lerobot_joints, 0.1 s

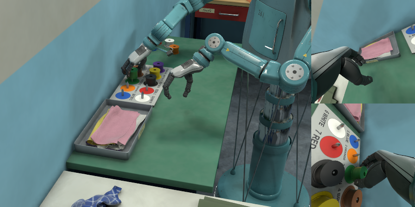R joints 52 40 -69 83 20 -56 31, 576 -292 56, 11 -39 -91, 96 29 -1, 41, tips 13 17 125, 21 73 125, 5 73 125. L joints 47 24 -53 99 13 -77 51, 554 109 148, 13 0 -99, -99 5 -13, 50, tips 15 -15 124, 21 -79 125, 4 -79 125. Torso joints 390. Base. Camera 1188 1389 917, -34 -80 -49, -92 38 2
{"right_j1.pos": 51.6, "right_j2.pos": 40.1, "right_j3.pos": -68.6, "right_j4.pos": 83.0, "right_j5.pos": 19.7, "right_j6.pos": -56.0, "right_j7.pos": 31.1, "right_grip.pos": 43, "right_thumb_x.pos": 13.5, "right_thumb_y.pos": 16.6, "right_thumb_z.pos": 124.6, "right_index_x.pos": 21.3, "right_index_y.pos": 72.8, "right_index_z.pos": 125.3, "right_middle_x.pos": 4.5, "right_middle_y.pos": 73.3, "right_middle_z.pos": 125.1, "left_j1.pos": 46.6, "left_j2.pos": 23.7, "left_j3.pos": -53.4, "left_j4.pos": 98.8, "left_j5.pos": 13.4, "left_j6.pos": -77.0, "left_j7.pos": 51.0, "left_grip.pos": 52, "left_thumb_x.pos": 14.6, "left_thumb_y.pos": -14.6, "left_thumb_z.pos": 124.3, "left_index_x.pos": 21.2, "left_index_y.pos": -79.1, "left_index_z.pos": 125.4, "left_middle_x.pos": 4.1, "left_middle_y.pos": -79.3, "left_middle_z.pos": 125.4, "t1.pos": 389.9, "forward.pos": 0.0, "left.pos": 0.0, "turn_left.pos": 0.0}

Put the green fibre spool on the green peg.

{"right_j1.pos": 51.1, "right_j2.pos": 39.7, "right_j3.pos": -68.7, "right_j4.pos": 82.1, "right_j5.pos": 19.1, "right_j6.pos": -55.1, "right_j7.pos": 31.4, "right_grip.pos": 28, "right_thumb_x.pos": 15.5, "right_thumb_y.pos": 27.6, "right_thumb_z.pos": 122.6, "right_index_x.pos": 20.4, "right_index_y.pos": 65.8, "right_index_z.pos": 124.3, "right_middle_x.pos": 4.0, "right_middle_y.pos": 69.4, "right_middle_z.pos": 124.4, "left_j1.pos": 46.6, "left_j2.pos": 23.7, "left_j3.pos": -53.4, "left_j4.pos": 98.8, "left_j5.pos": 13.4, "left_j6.pos": -77.0, "left_j7.pos": 51.0, "left_grip.pos": 52, "left_thumb_x.pos": 14.7, "left_thumb_y.pos": -14.3, "left_thumb_z.pos": 124.3, "left_index_x.pos": 21.2, "left_index_y.pos": -79.2, "left_index_z.pos": 125.4, "left_middle_x.pos": 4.2, "left_middle_y.pos": -79.2, "left_middle_z.pos": 125.4, "t1.pos": 389.9, "forward.pos": 0.0, "left.pos": 0.0, "turn_left.pos": 0.0}
